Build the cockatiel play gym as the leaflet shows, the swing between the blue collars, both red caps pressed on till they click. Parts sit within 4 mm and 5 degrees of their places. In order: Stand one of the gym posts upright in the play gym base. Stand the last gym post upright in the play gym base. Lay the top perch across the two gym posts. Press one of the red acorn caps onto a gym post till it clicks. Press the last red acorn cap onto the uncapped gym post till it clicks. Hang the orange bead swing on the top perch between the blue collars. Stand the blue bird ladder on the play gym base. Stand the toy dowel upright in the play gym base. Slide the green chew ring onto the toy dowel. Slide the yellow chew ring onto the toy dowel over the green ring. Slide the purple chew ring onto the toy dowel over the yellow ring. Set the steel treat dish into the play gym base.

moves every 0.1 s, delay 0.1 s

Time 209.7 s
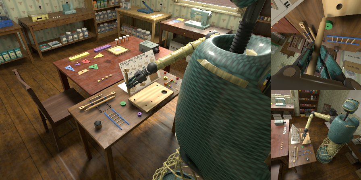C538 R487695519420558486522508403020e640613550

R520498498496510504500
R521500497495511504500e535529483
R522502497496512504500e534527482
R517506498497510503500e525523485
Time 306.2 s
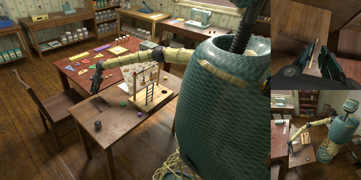C538 R412719529467591473437500578026e542630521

hold
hold
R501499500
R501500500
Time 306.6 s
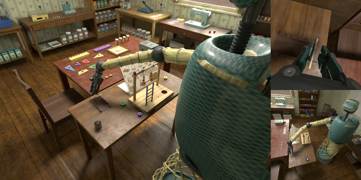C538 R411719528467591474437500578026e542630521

R501500500
hold
Re498494501
Re495486501
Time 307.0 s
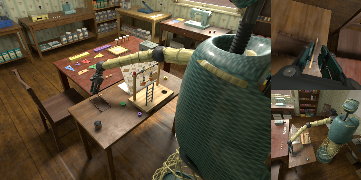C538 R412719528467591474437500578026e543630521

Re493482501
Re493481500
Re493482500
Re492482499
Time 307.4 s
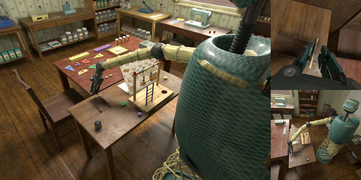C538 R412719528467591474437500578026e540623522

Re492484498
R499499500
hold
hold
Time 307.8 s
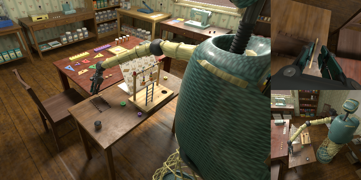C538 R412719528467591474437500578026e537617521

hold
hold
hold
hold
R502510500
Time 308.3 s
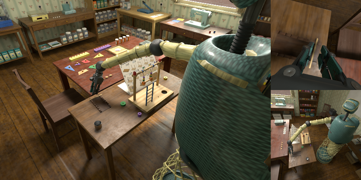C538 R412719529467591474437500578026e537617521

R503521500500499500500
R502526499
R500524500
R500519499
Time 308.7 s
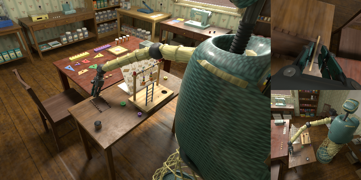C538 R412728529468591473436500577026e537622519

R500512499
R500506500
R500503500
hold
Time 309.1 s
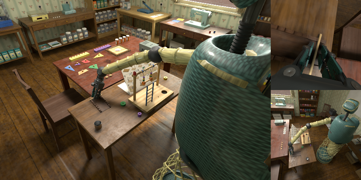C538 R412732528468591473436500577026e535627516

hold
hold
R500500500500500500474
hold
hold
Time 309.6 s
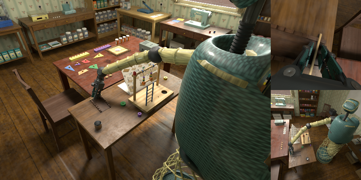C538 R412733529468591473436500577021e535628516

hold
hold
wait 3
R501487500501499500500
R503473500501498498500
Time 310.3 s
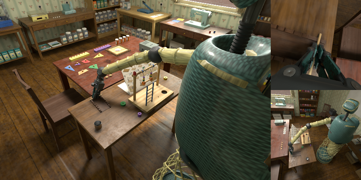C538 R412733528468591473436500577006e535628516

R511460500502495494500e503464514
R520455497502491491500e503455514
R529453498502489489500e509453516
R537456497502488488500
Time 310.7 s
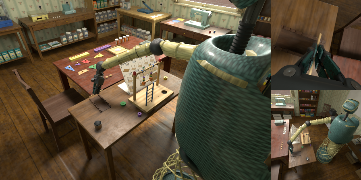C538 R417718528475593474431502573006e538613522

R541461494503487488500
R543462492503486489500
R544464490503485489500
R544464488503485489500
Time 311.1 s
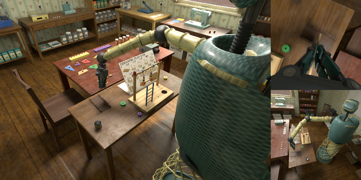C538 R434701526494597476420510559006e545594530

R543464486504484490500
R543465486505484490500e513457503
R542464485506484491500
R541463483506484492500
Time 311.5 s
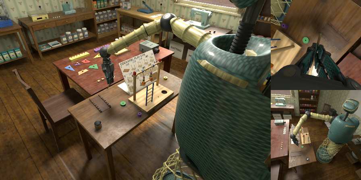C538 R452686521512598484411518541006e553576533

R541463483506484494500
R541463484507484495500
R541463487508485495500
R542463488508486496500
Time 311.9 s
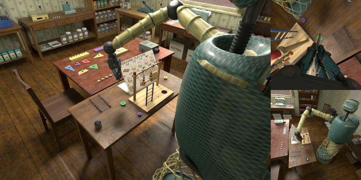C538 R470670514521598498405521522006e562558534

R544465493509487498500
R547469498509488499500
R549477505510488499500
R551485512511488500500
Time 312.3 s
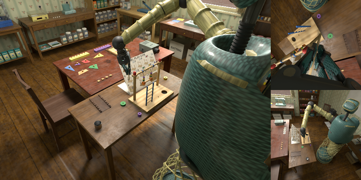C538 R489656511522596516403522506006e575541533

R552497517512489501500
R552507519513489502500
R549517518514490503500
R547524517515491505500
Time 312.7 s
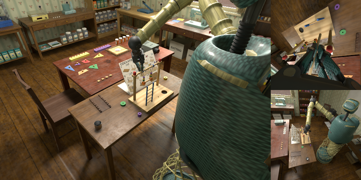C538 R511654517515592535402519492006e593532534

R544530514516491506500e518510508
R542536510517492506500e509520512
R538540507517493507500e498530514
R534543505517494508500e491539516
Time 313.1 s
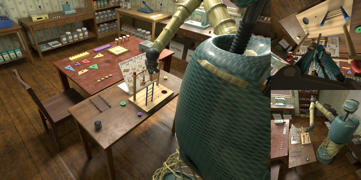C538 R530666523502582557402514483006e602536538

R530545502517494508500e480549515
R526548499517495508500e472558515
R521550498517496508500e466567513
R517551498516497508500
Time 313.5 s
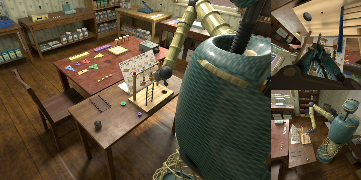C538 R543685525488566574403507478006e595555545

R512549498514498507500
R508546498512498506500
R504536498509499505500
R502524498505499503500e490535498
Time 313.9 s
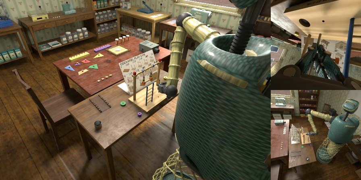C538 R549706524479547586403502476006e580584547

R501515499
R500508499501499500500
R499504499
R499502499
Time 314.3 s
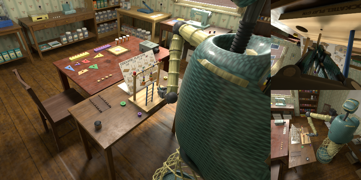C538 R550713524477542588403500475006e577594546

hold
hold
R501499500
hold
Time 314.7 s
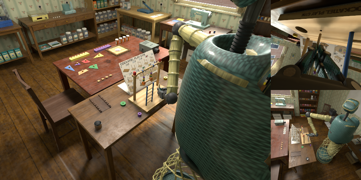C538 R549714524477542588403500474006e577595546

R500500500
hold
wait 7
R500503501
R500507501499501500500
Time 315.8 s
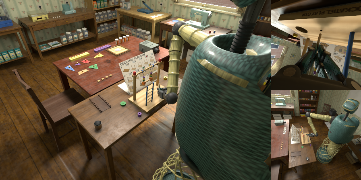C538 R550714524477542588403500474006e577595546

R500508501
R500508500
R500508499
R500509499
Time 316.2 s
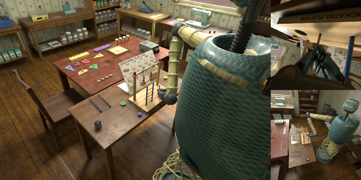C538 R550718525478543588403500475006e577597546

R500510500
R500509500
R500508500
R500506499
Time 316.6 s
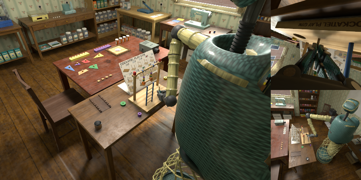C538 R550722525478543588403500475006e576600545

R500503499
hold
hold
R500501500500500500522
hold
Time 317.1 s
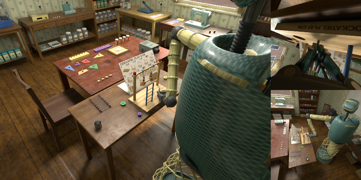C538 R550723525478543588403500475006e575602545

hold
hold
hold
hold
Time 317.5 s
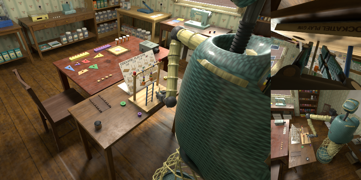C538 R550723525478543588403500475028e575602545

hold
hold
hold
hold
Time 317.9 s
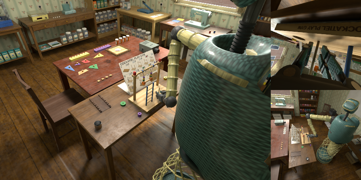C538 R550723525478543588403500475028e575602545

hold
hold
hold
R503494489
R504489476499499500500
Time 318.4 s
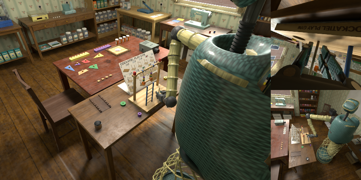C538 R550723525478543588403500475028e575602545

R499488462495499499500e493503497
R491489454492498497500e489502496
R481492451490498496500e482502493
R473496452490498496512e476504490
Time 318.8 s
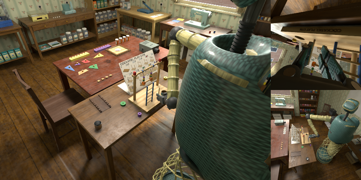C538 R549718510477549584404500473028e572603544

R465498456491498495500e472503488
R459499461492497495524e470501486
R454497468494497495500e469498484
R451496475496498496512e470496484
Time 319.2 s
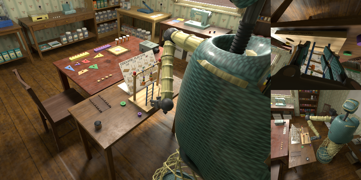C538 R535717491478561576405503470052e560604538

R448493484498498496500e472490485
R447490493499497496500e477485487
R447487503499496497500e485479492
R448486512498495497500
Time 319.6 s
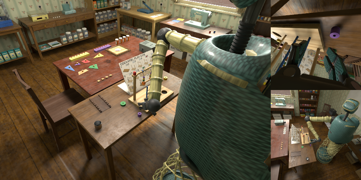C538 R513714484480565573406509467064e548601532

R452487523496493498500
R456489530494492499500e513469508
R459496535492491499500e522478513
R460503538491489500500e526484515
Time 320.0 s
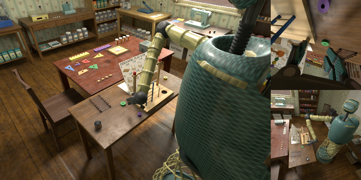C538 R492709492477569568410511458064e548589532

R464512536489488500500e524494513
R467517533489489501500e521497512
R477520524491491501500e514506508
R488521513494494501500e510512506
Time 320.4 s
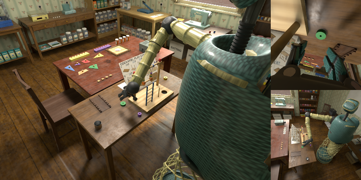C538 R476713508468578553417504444064e557585536

R496515505497497501500
R500510501499498500500
R501504500
R501502499
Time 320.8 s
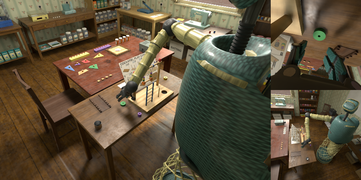C538 R472720511465581547421501439064e558588538

hold
R500501500
hold
hold
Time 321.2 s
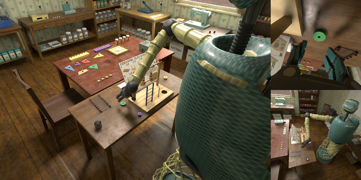C538 R473720511464581547421501439064e559589538

hold
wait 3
R500509500
R500518500
R500523500
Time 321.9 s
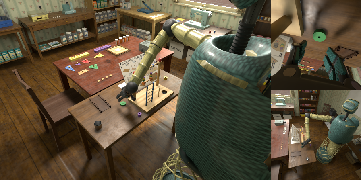C538 R473722511464581547421501439064e558590538

R500521500e500519500
R501515499e500515502
R501508500500500501500
R499504500
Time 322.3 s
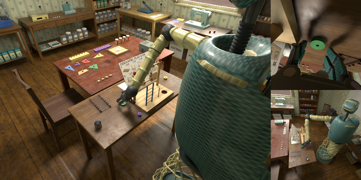C538 R473731511465581547421501439064e557597537

R499502500
R500501499
hold
hold
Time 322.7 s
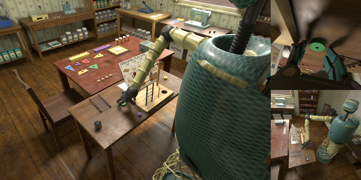C538 R473732511464581547421500439064e557598537

hold
R500500500500500500460
R500500500500500500460
R500500500500500500460
R500500500500500500460
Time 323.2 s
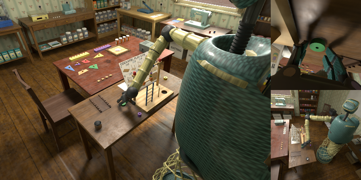C538 R473732511464581547421500439048e557598537

R500500500500500500490
R500500500500500500490
R500500500500500500490
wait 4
R500488499
R502475497500500499500
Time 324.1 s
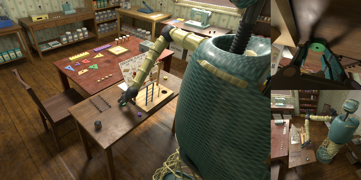C538 R473732511464581547421500439044e557598537

R507462492499501498500
R513457486499502497500e508467503
R518454482499502497500e510464503
R521456479498501496500e512464503
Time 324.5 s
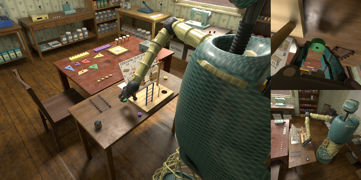C538 R477715507467582546420502440044e560586538

R523456479496500496500e516463503
R526457481495498496500e524463505
R529457484493496497500e534462507
R531457489491495497500e544462508
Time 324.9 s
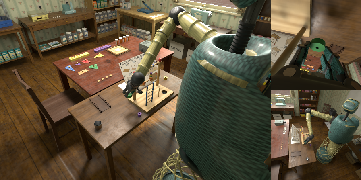C538 R487696499470586541421502438044e567571540

R532457498490493497500e556462509
R532460506491491498500
R533464515491490499500
R535468523491489500500
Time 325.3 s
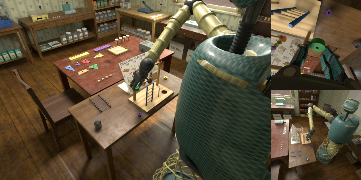C538 R501679499468591526429495430044e590555543

R536474530493488501500e585482502
R538481533495488502500
R540489533497487504500
R542496532500487505500e579507493
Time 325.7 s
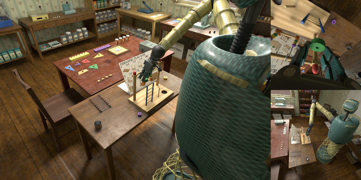C538 R517668512462592511443486419044e625546544

R544504529504487505500e576519492
R545512525507488506500
R542523521510489506500
R538530517511490506500e559545489
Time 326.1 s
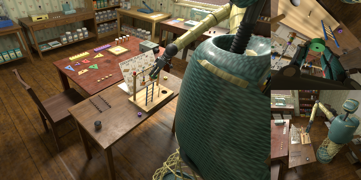C538 R536672523452587508461487409044e658554540

R527535511511492505500e544547493
R517536506510494505500e528544496
R508529503507496503500e511529500
R503520501e503519501
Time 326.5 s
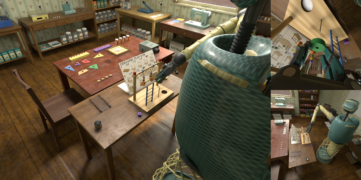C538 R547687528444582515472499404044e677572537

R500511500e499509502
R499506499500500501500e499505501
hold
R499501499
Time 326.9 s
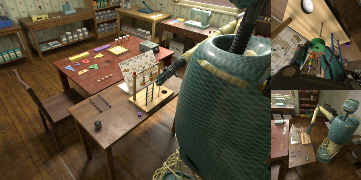C538 R547691528443581516473500404044e678578538

hold
hold
hold
hold
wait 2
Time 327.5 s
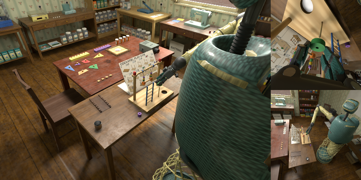C538 R547691528443581516473500404044e678578538

R501505499
R502510498501500500500
R501512498
R500511499
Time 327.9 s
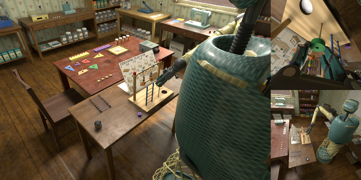C538 R547694528443581516473501404044e677579538

R500511499
R500509500
R500509500
R500510499
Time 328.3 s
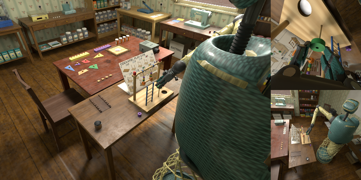C538 R547699528443581516473501404044e676582539

R500513499
R500516500
R499520500
R500524499e491515505
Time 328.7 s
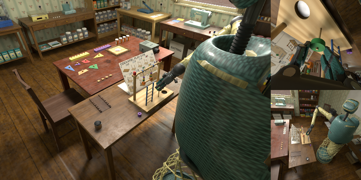C538 R547705528443581516473501404044e673584541

R500528499e491518505
R500530500e490520505
R500527499
R500521499
